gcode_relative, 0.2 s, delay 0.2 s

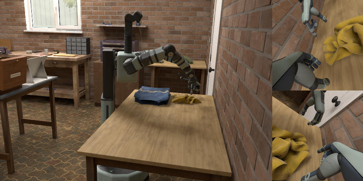R 608 -64 898, 1 0 -100, 79 61 1, 50, tips 13 -3 105, 13 82 106, 5 36 62, -9 34 56. L 632 120 886, 1 -1 -100, -48 88 -1, 41, tips 13 -13 104, 18 -66 105, 3 -66 106, -11 -67 102. Base. Camera 15 -2012 1438, 5 96 -26, 100 -5 2

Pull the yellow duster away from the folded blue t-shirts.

T1 G91 G1 X-14.5 Y16.0 Z1.2 A0.4 B0.0 C1.3 S45.8
T2 G91 G1 X1.6 Y-5.8 Z-2.5 A0.0 B-0.5 C2.3 S42.4
